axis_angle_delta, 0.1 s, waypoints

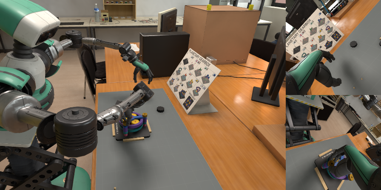R 457 -58 833, 0 1 -100, -50 86 1, 17, tips 15 30 125, 24 62 125, 6 61 125, -10 43 56, -22 42 51. L 596 297 861, 0 0 -100, -96 28 0, 67, tips 15 -6 124, 24 -88 125, 6 -87 125, -10 -40 66, -21 -39 60. Base. Camera 401 -784 1377, 16 86 -49, 98 -17 2

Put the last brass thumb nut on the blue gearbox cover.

right position: 0.0 -0.1 -0.2; rotation: -0.90 0.42 -0.11 0.9; gripper: 0.3; thumb: 0.0 1.1 -0.3; index: -0.1 -0.6 -0.2; middle: 0.0 -0.8 -0.3; ring: 0.0 0.0 0.0; little: 0.1 -0.1 0.1
left position: 0.0 0.0 0.0; rotation: 0.58 0.81 -0.05 0.4; gripper: 6.6; thumb: 0.0 0.0 0.0; index: 0.0 0.0 0.0; middle: 0.0 0.1 0.0; ring: 0.0 0.0 0.0; little: 0.0 0.0 0.0
base: 0.0 0.0 0.0
